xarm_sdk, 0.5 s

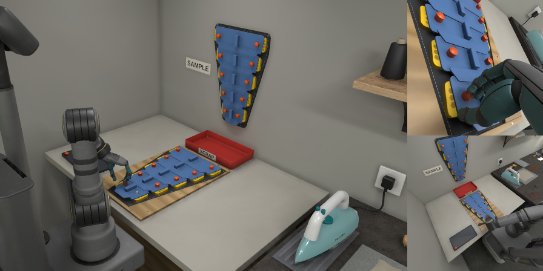R 276 168 48, 0 0 -100, 70 -72 0, 25, tips 12 20 105, 18 58 105, 3 58 105. Base. Camera -379 -830 809, 66 60 -44, 69 -73 4
arm.set_servo_cartesian([275.6, 168.5, 47.7, 179.9, 0.0, 44.1])
arm.set_gripper_position(264)
arm.move_thumb(12.2, 20.3, 104.7)
arm.move_index(17.8, 57.9, 105.4)
arm.move_middle(3.1, 58.0, 105.3)
base.move(0.0, 0.0, 0.0)

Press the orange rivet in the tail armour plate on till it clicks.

arm.set_servo_cartesian([274.4, 167.6, 29.9, 180.1, 0.1, 44.1])
arm.set_gripper_position(268)
arm.move_thumb(12.3, 20.4, 104.7)
arm.move_index(17.7, 58.9, 105.4)
arm.move_middle(4.0, 58.3, 105.5)
base.move(-0.1, 0.0, 0.0)
